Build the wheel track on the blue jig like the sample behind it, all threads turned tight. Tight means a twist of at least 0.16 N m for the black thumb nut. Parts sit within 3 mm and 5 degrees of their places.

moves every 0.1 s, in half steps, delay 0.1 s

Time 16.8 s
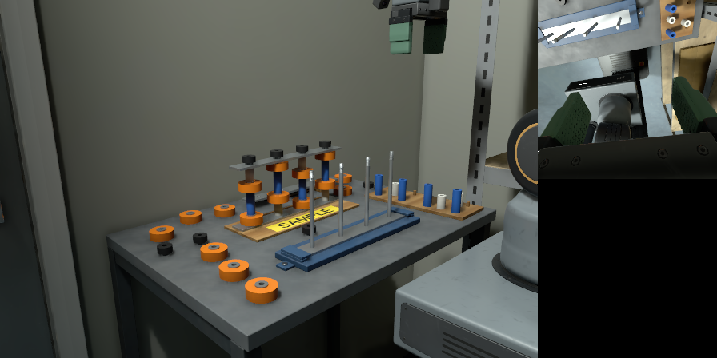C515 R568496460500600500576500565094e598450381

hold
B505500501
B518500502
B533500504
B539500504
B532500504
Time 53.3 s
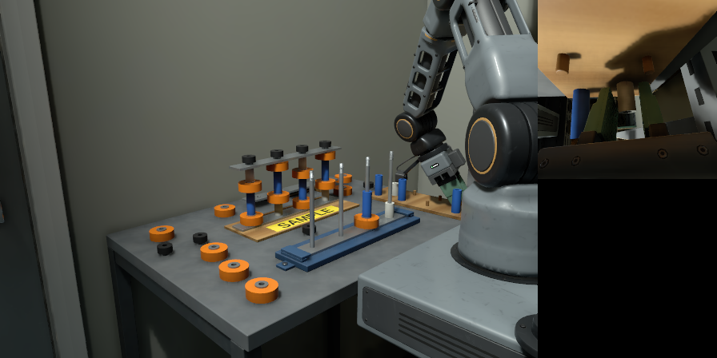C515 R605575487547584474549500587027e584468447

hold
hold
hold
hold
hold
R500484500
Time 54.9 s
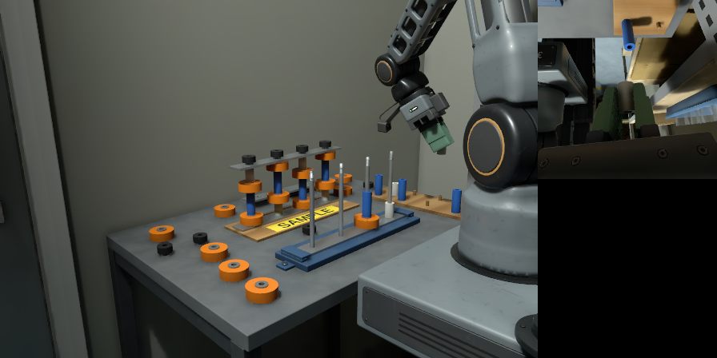C515 R588543478545584470557499582016e581455423

R406474445499514502500
R402482443498514499500
R402488445498514499500
R404494446499514502500
R402496443499514502500
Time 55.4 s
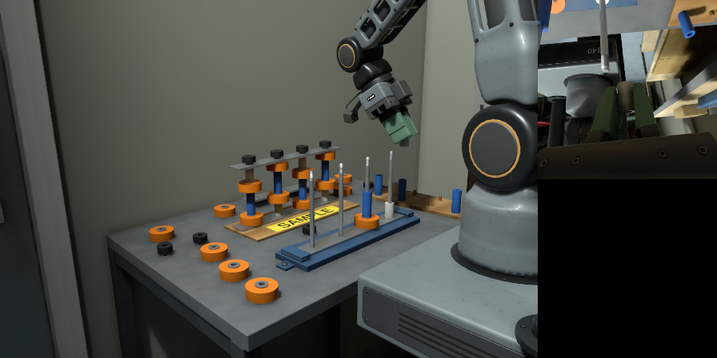C515 R564536463541584464566499575016e577453415

R402500443500512500500
R404502446498512499500
R411506450498510501500
R422506455499508502500
R434506461500506500500
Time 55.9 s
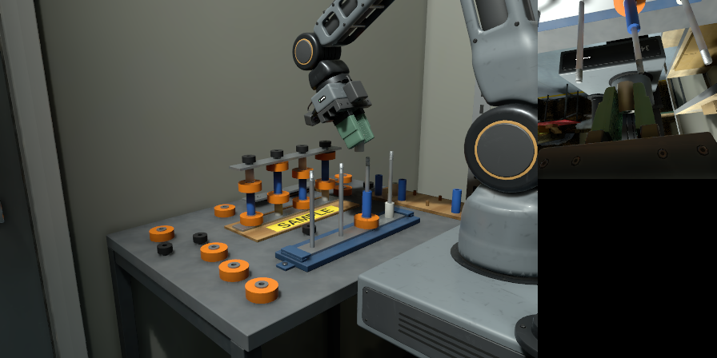C515 R542535450537584461573499568016e571453414

R449506470500506500500
R469504484
R489502495
hold
hold
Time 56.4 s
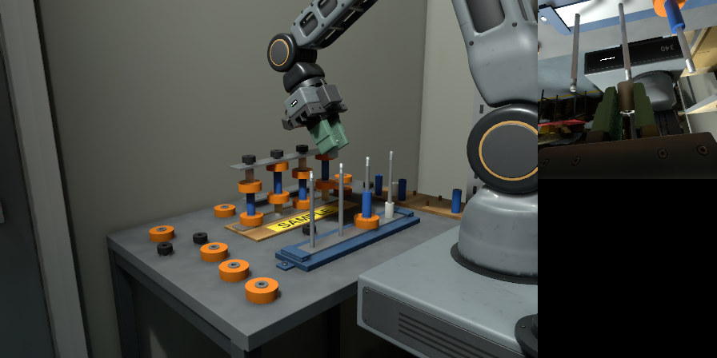C515 R529536442535584459576500565016e567454414

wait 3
R508502494
R516504488
R517504486
R511506491
R506508493
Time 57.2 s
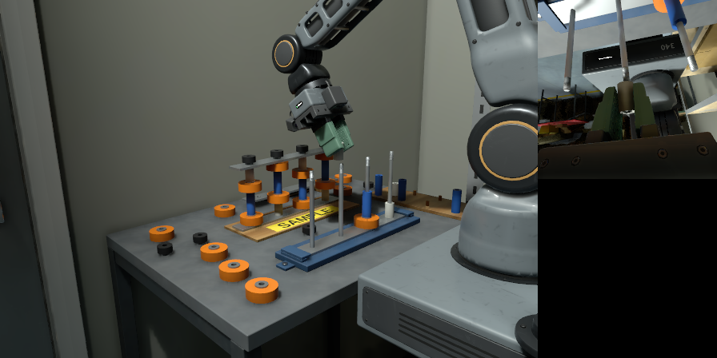C515 R531537440535584459576500565016e569454413

R502508499
R502510501
R502516501
R500528500
R500536500
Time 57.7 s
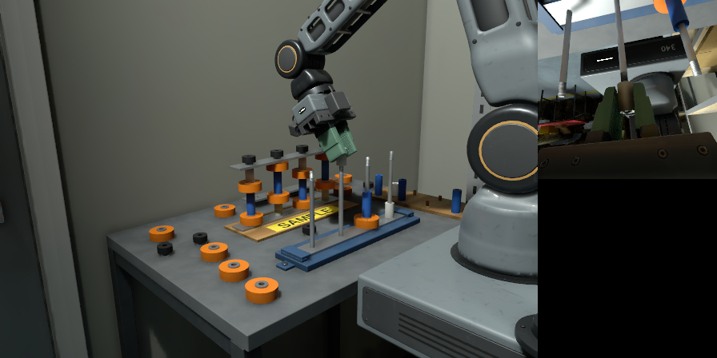C515 R532540440535584459576500565016e569454413

R500526500
R500510500
hold
hold
R500512500
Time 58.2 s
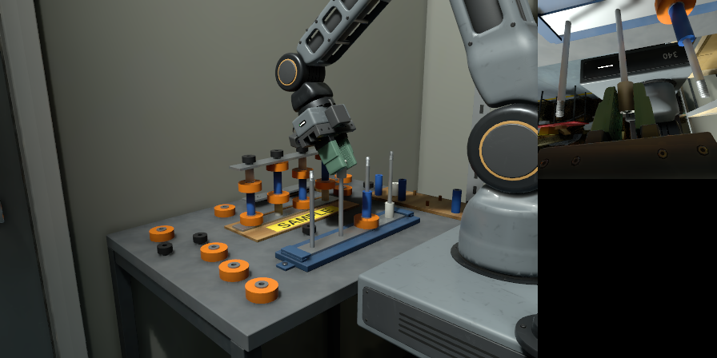C515 R532545440535584459576500565016e567455415

R500528500
R500552500
R500570500
R500580500
R500582500
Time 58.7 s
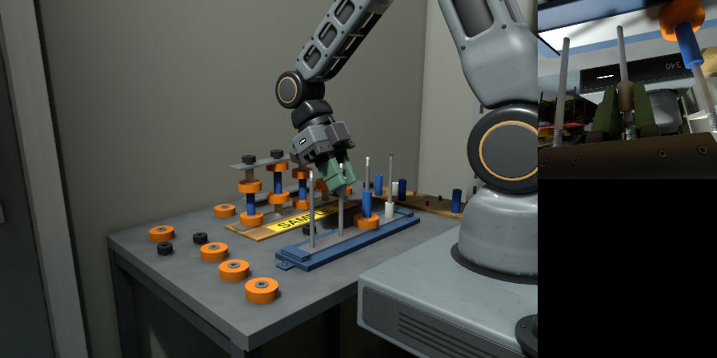C515 R532555440536584459576500565016e562457419

R502570501
R500554500
R500536500
R500524500500500500510
hold
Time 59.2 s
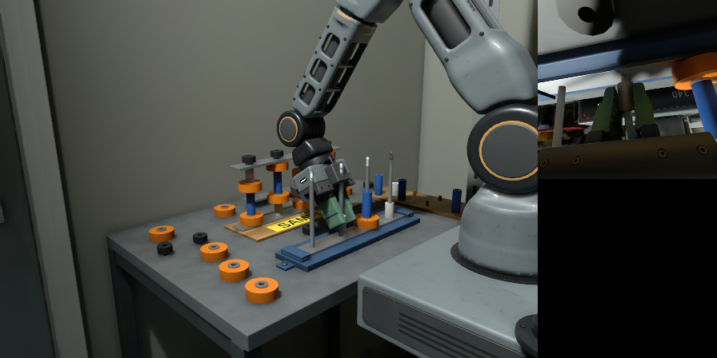C515 R532572440535584459576500565016e554463426

hold
hold
hold
hold
R500480500
R500456500
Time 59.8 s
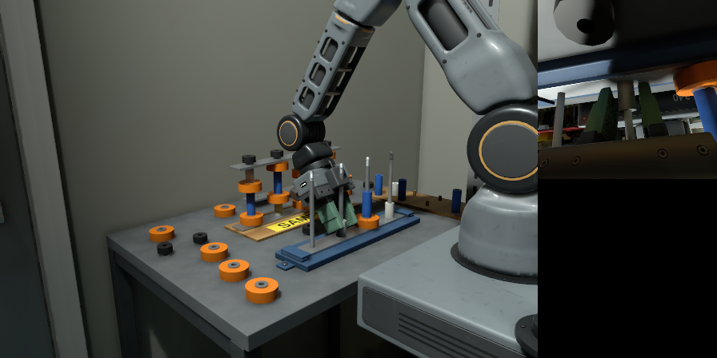C515 R532573440535584459576500565026e553464427

R500434500
R500422500500500500533
R500406500
R498396499
R488394498
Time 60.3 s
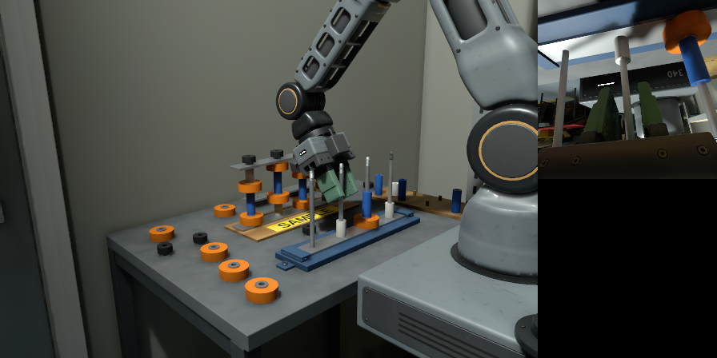C515 R532558440535584459576500565026e562457419

R474402496
R452424494
R430454489
R412492486
R403522483
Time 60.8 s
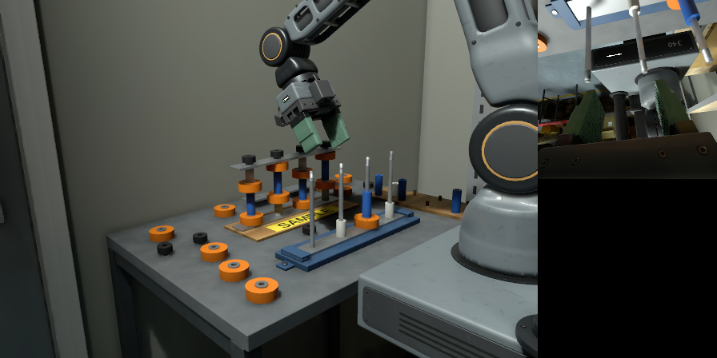C515 R523533438535584459576500565059e566454413

R405546484
R408558487
R410564486
R410566486
R412568486
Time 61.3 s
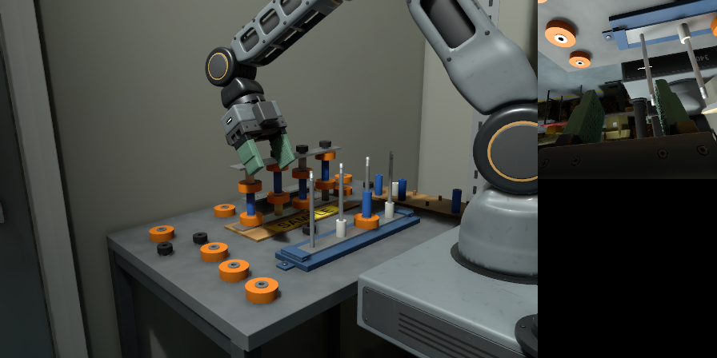C515 R498544434536584459576500566059e547464419

R416570487
R422574487
R433572488
R452560492
R474544496
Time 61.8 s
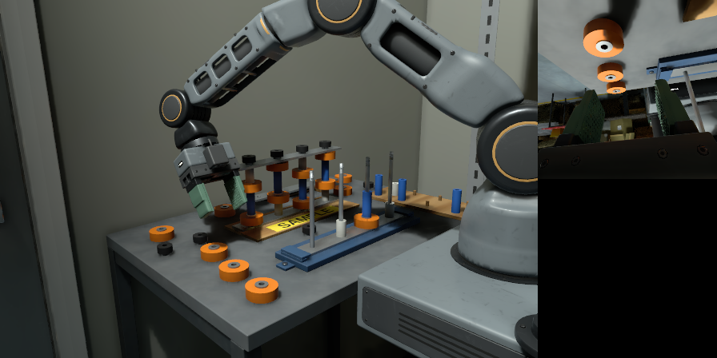C515 R478561430536584459576500566059e529480422

R492524500
hold
R500502500
hold
hold
R501510496
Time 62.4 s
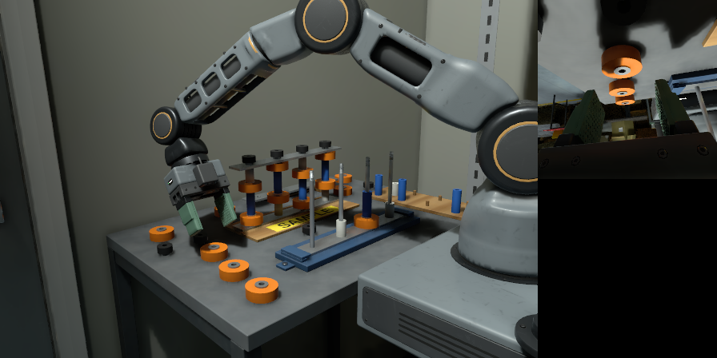C515 R474567430535584459576500565059e526485423

R502522492
R502538492
R501546496
R501538498
R500526500
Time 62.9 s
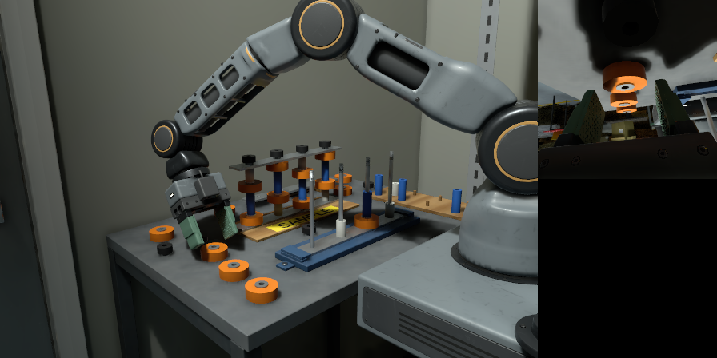C515 R475574429536584459576500565059e524488423

R500512500
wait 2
R500500500500500500460
R500500500500500500460
R500500500500500500460
hold
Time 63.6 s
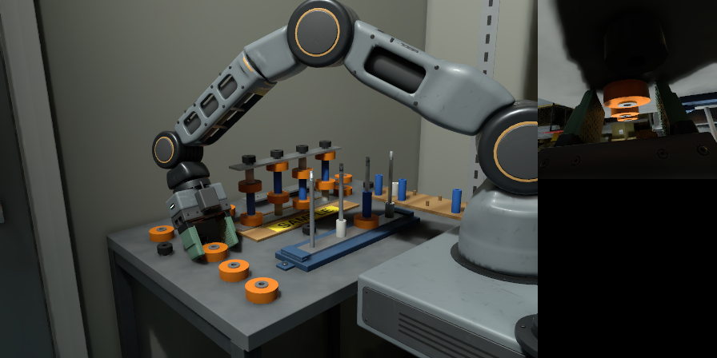C515 R474578428535584459576500565059e523490424

hold
R500500500500500500460
R500500500500500500490
R500500500500500500490
R500500500500500500490
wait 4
R502488501
R506472502
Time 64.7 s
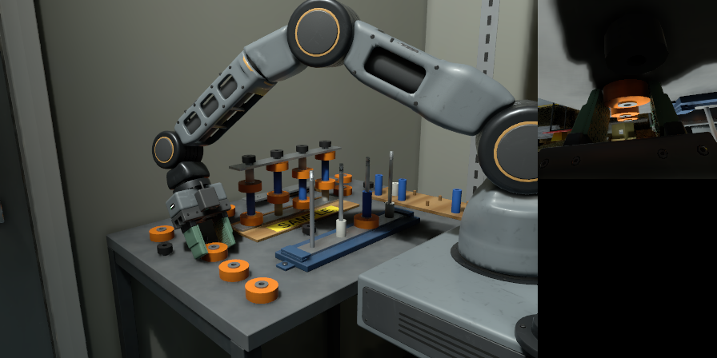C515 R474578428535584459576500565046e523490424

R522448503
R541432504
R558420507
R566418509
R572418509
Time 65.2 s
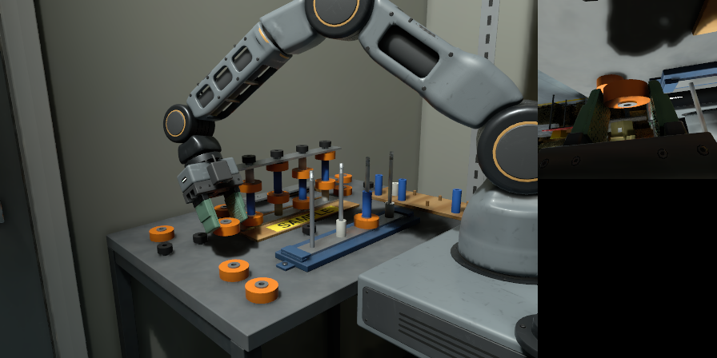C515 R482564429535584459576500565046e531478422

R575418508
R577420509
R576422510
R576432510
R569446508
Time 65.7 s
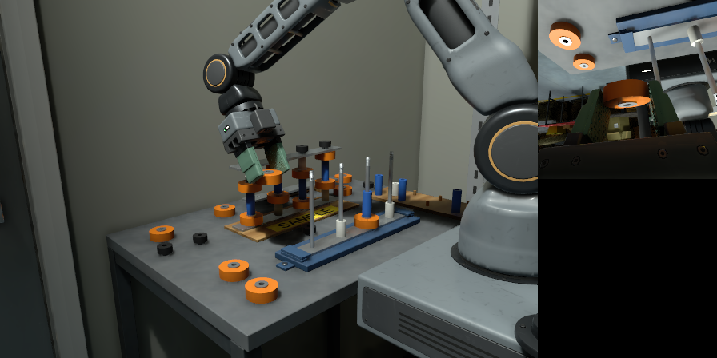C515 R501543432535584459576500565046e550462417

R551472505
R530496505
R511506503
R502504501
hold
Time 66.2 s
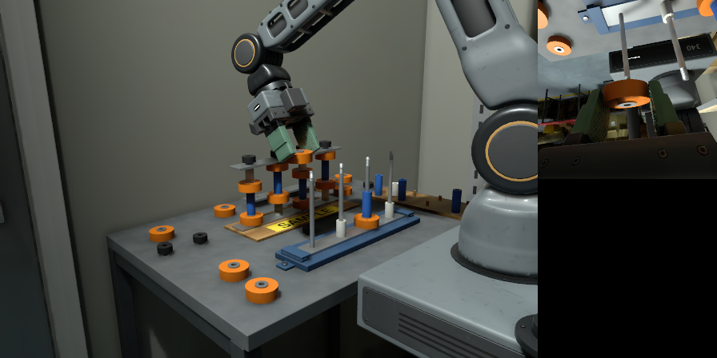C515 R513537433535584459576500565046e559457414

hold
hold
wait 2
R512500487
R523502473
R526504470
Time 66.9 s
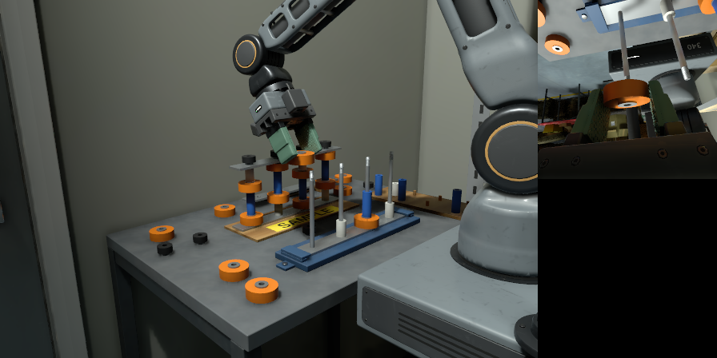C515 R514538432536584459576500565046e560456414

R520506477
R510506486
R504506495
R500510500
R499516502
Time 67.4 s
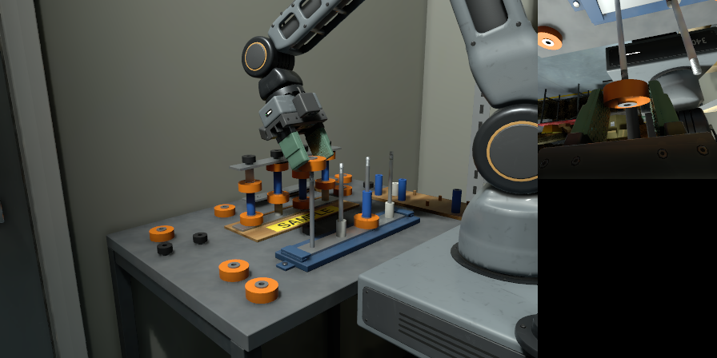C515 R518539427535584459576500565046e563455411

R500528500
R500536500
R500526500
hold
hold
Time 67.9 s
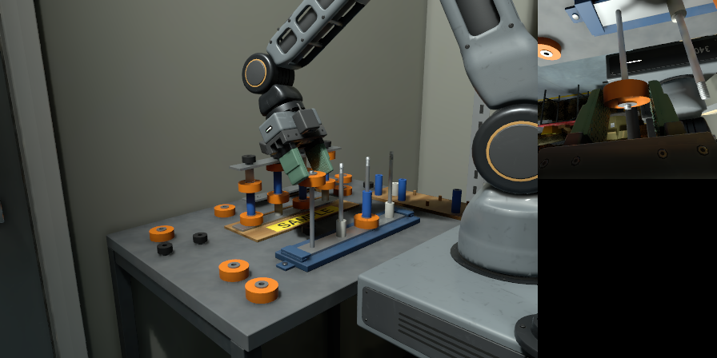C515 R518546427535584459576500565046e560456413

R500500500
R500502500
R500512500
R500526500
R500548500
R500566500
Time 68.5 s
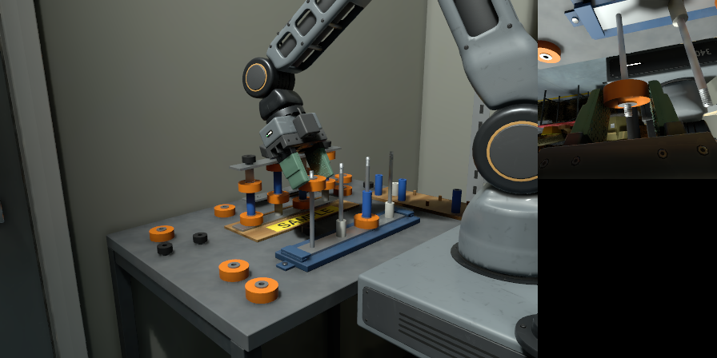C515 R518548427536584459576500565046e559457414

R500576500
R502576501
R502566501
R500552500
R500534500502500501500
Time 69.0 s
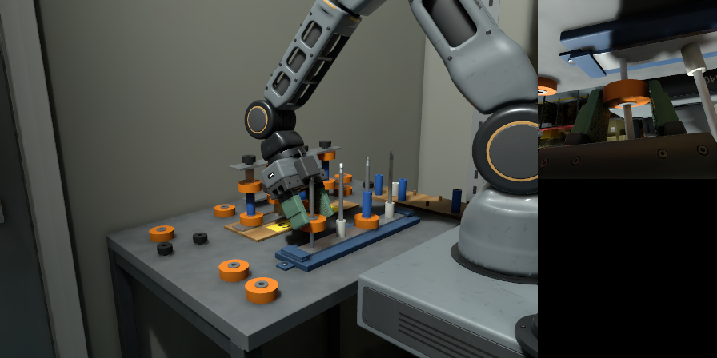C515 R518567427536584459576500565046e550463419

R500522500502500501510
hold
hold
hold
hold
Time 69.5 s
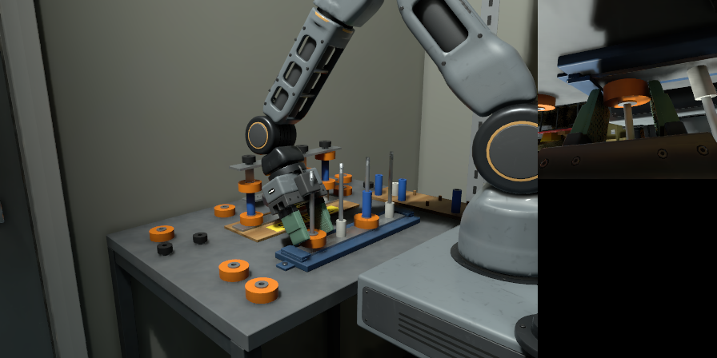C515 R518572427535584459576500565051e547465421

hold
hold
hold
R500478500
R500454500
R500428500
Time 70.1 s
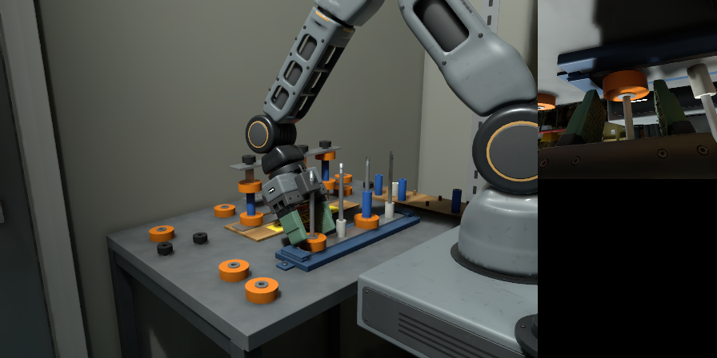C515 R518572427535584459576500565056e548464420

R499416502500500500503
R499418502
R495430503
R472452510
R443474523
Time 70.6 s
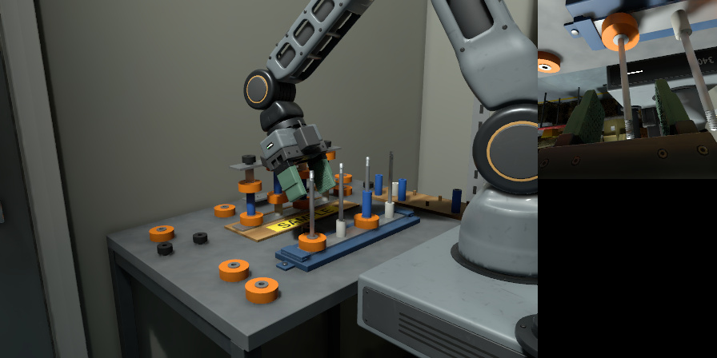C515 R517551428535585460576500565059e558457414

R417494533
R401502539498504499500
R392506540500518500500
R388508539500536500500
R388510537499554502500
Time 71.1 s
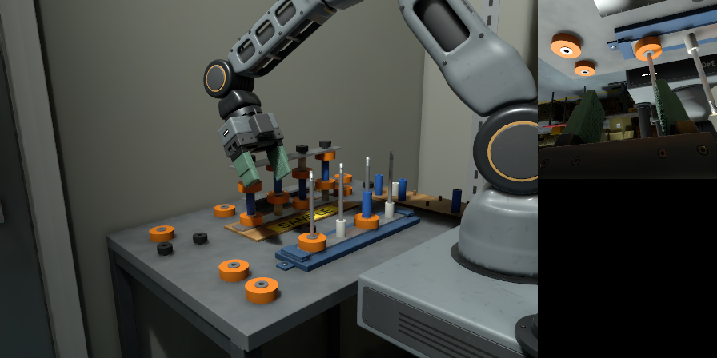C515 R499548435535584458577500564059e545466421

R388514539499568502500
R385518541500576500500
R385522543500580500500
R387530541501580502500
R392538540501578502500
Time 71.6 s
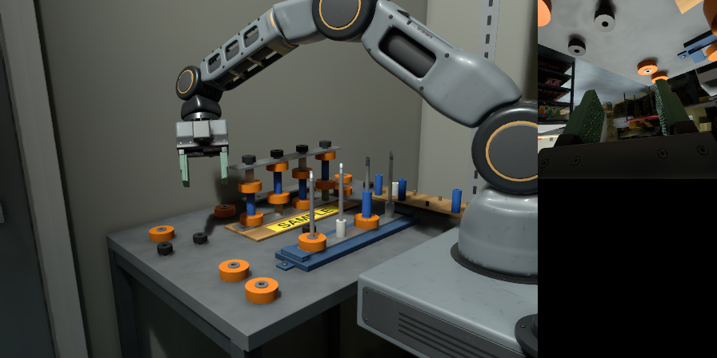C515 R466551445505584446600499508059e533482431

R406552536499568502500
R422564531499556502500
R452558519501538502500
R478544510502524501500
R494524505
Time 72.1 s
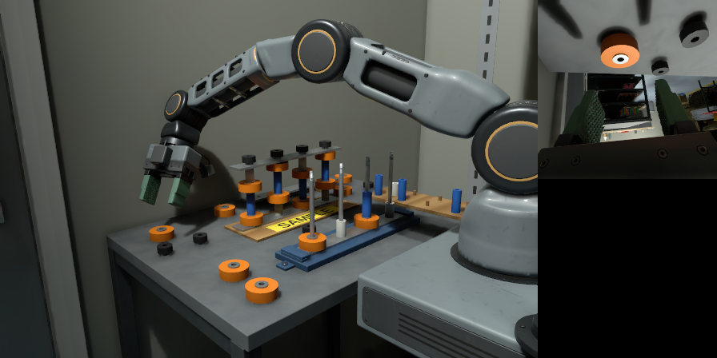C515 R445564453476584451590500456059e525496436

R499510502
hold
hold
R499510496
R501522490
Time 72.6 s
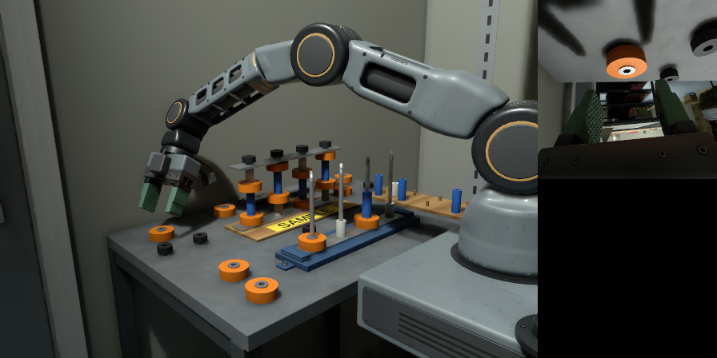C515 R444567454474584453588500452059e525497436

R501538490
R501544496
R500542500
R500528500
hold
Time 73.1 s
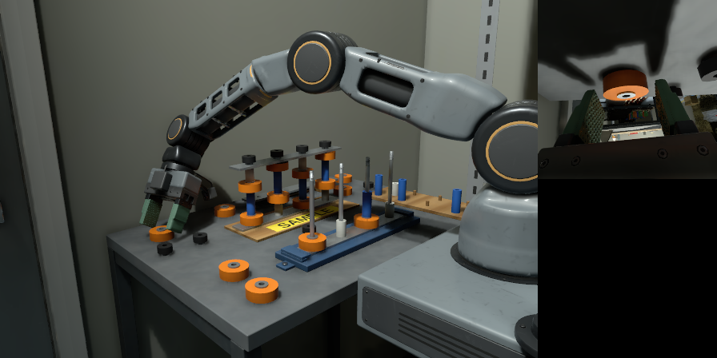C515 R444576452474584453588500452059e524500436

R500504500
hold
R500500500500500500460
R500500500500500500460
R500500500500500500460
hold
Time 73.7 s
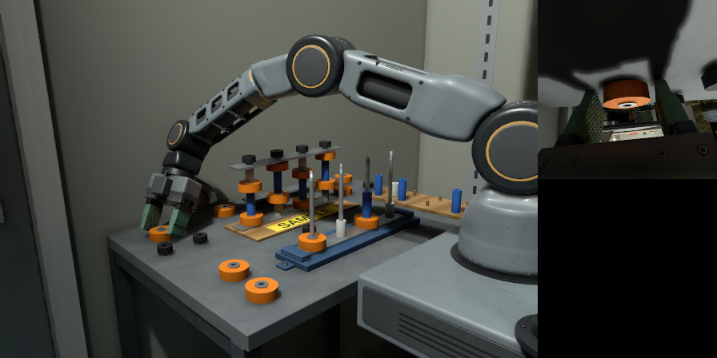C515 R444578452474584453588500452059e523501436

R500500500500500500460
R500500500500500500490
R500500500500500500490
R500500500500500500490
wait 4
R500484500
R502464499500498500500
R509434498500488500500
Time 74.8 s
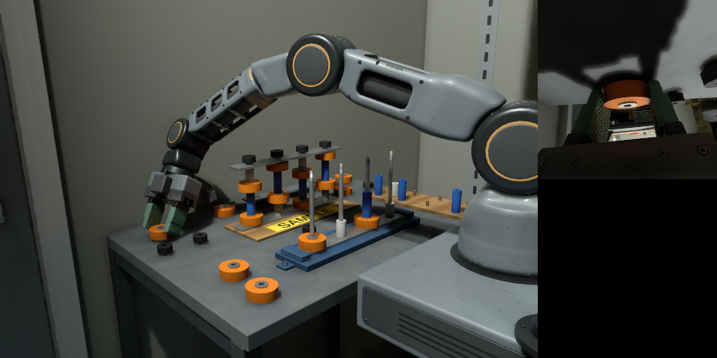C515 R444576452474584453588500452046e523501436

R520412498500478500500
R537402496500470500500
R556406494498466499500
R569420492498462499500
R578432492500460500500
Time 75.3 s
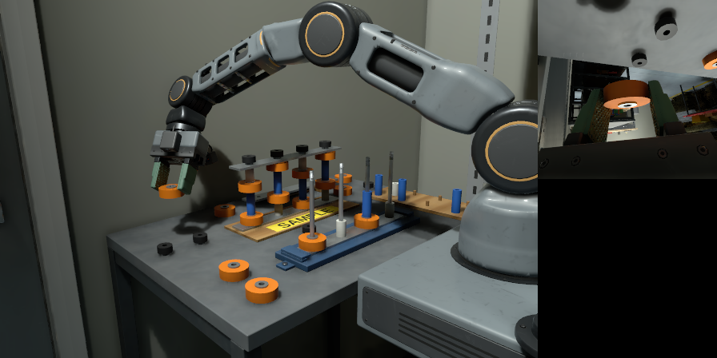C515 R453554451485584448596500473046e528490434

R584448492500460500500
R588458491499460498500
R588468491499460498500
R588474493501460498500
R592478492500460500500
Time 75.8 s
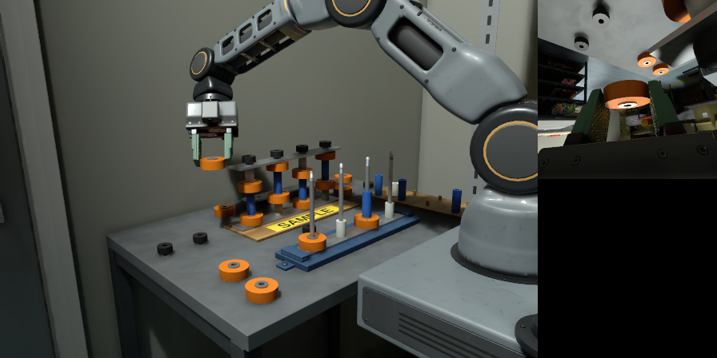C515 R475542449504584446600500508046e538476431

R594482493500460500500
R598486492501458498500
R600488493499458498500
R605492492499460498500
R609496493500462500500
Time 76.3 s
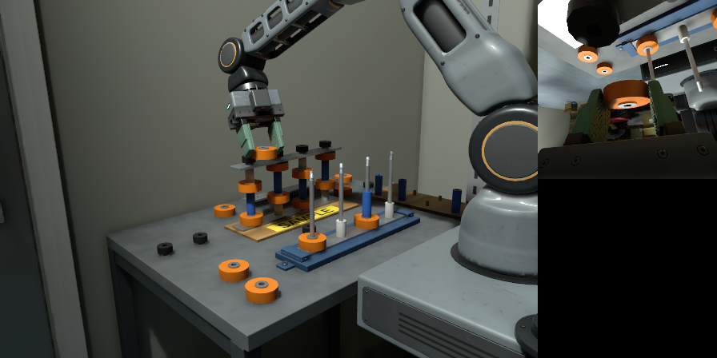C515 R500538447523584451590500543046e550465425

R605498492500466500500
R598500492501472498500
R579500495501480498500
R560502495500484500500
R534502498
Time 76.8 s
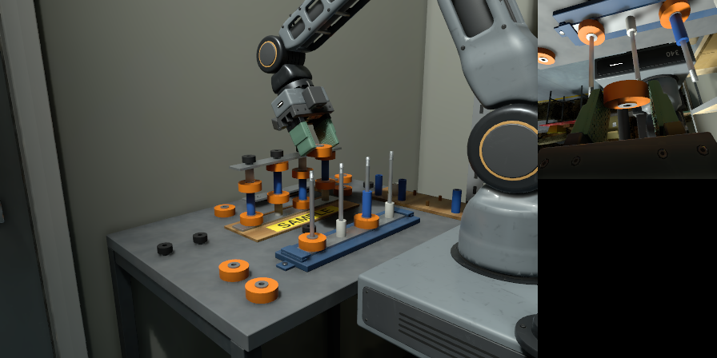C515 R522537446533584458578500562046e563457418

hold
R502500501
hold
hold
hold
hold
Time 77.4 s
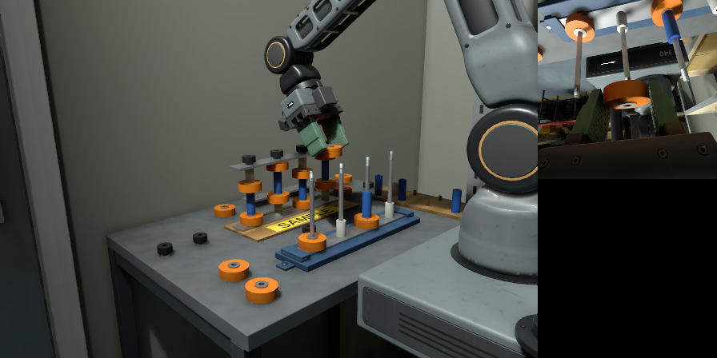C515 R527537446535584459576500565046e565455416

R512500487
R523502473
R524504470
R520506477
R510508488
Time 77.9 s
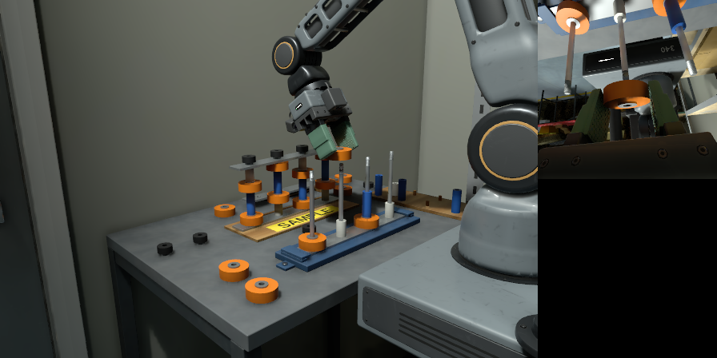C515 R531538441535584459576500565046e568454413

R503508497
R500510500
R500516500
R502528501
R500536500
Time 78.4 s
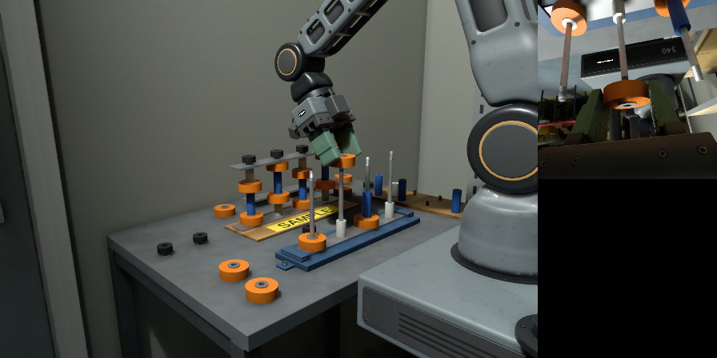C515 R532542440535584459576500565046e568454413

R500526500
hold
hold
hold
R500512500
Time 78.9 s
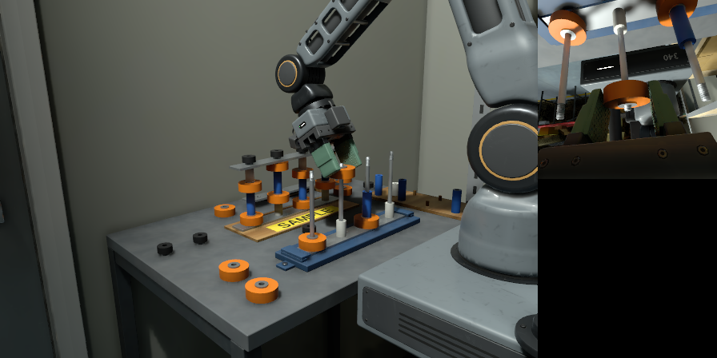C515 R532546440535584459576500565046e566455415

R500528500
R500554500
R500570500
R500570500
R502560501
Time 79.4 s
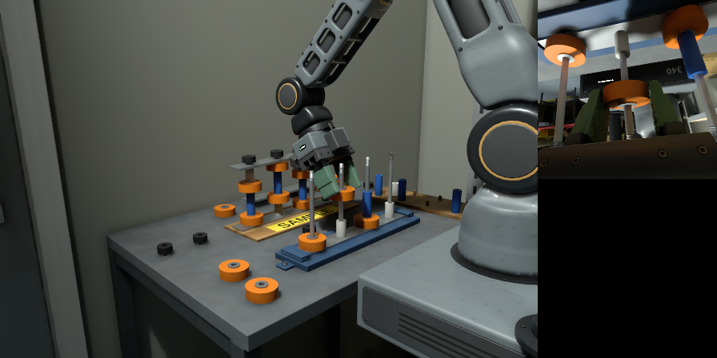C515 R532556440535584459576500565046e562457419

R502542501
R500526500500500500511
R500512500
hold
hold
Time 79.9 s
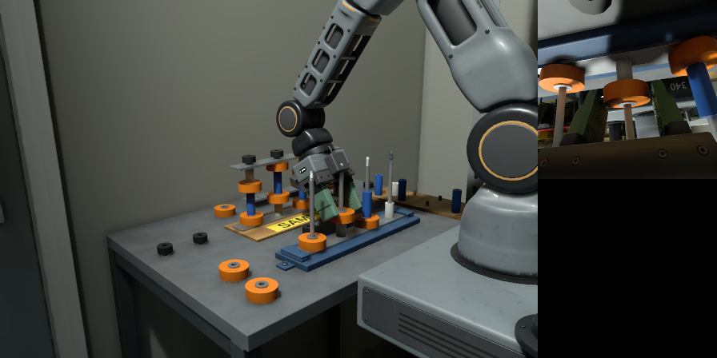C515 R532566440535584459576500565056e556461424

hold
hold
R500480500
R500460500
R500436500
R500420500500500500503
